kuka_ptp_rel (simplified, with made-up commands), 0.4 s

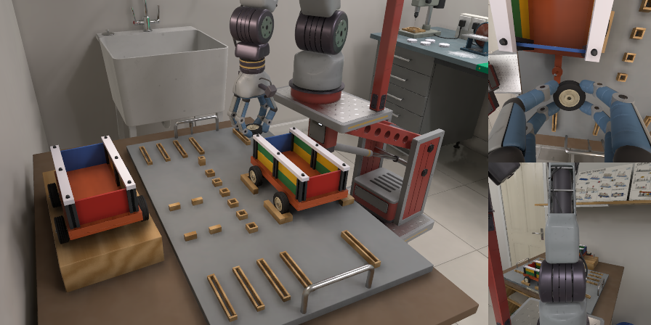R joints -23 19 134 0 30 23, 624 144 119, -4 -2 -100, 100 -1 -4, 30, tips 19 -23 146, 18 23 145, -18 22 146, -18 -23 146. Torso joints 416. Base. Camera 1171 926 546, -49 -73 -48, -83 55 1

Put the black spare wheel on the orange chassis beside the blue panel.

PTP_REL {A1 -5.74, A2 0.17, A3 2.00, A4 -5.42, A5 -2.62, A6 16.38}
GRIP(14.6)
SET_thumb({thumb_x 0.1, thumb_y -4.6, thumb_z 2.9})
SET_index({index_x 0.0, index_y 5.0, index_z 3.5})
SET_middle({middle_x 0.0, middle_y 5.0, middle_z 3.5})
SET_ring({ring_x 0.0, ring_y -4.5, ring_z 3.5})
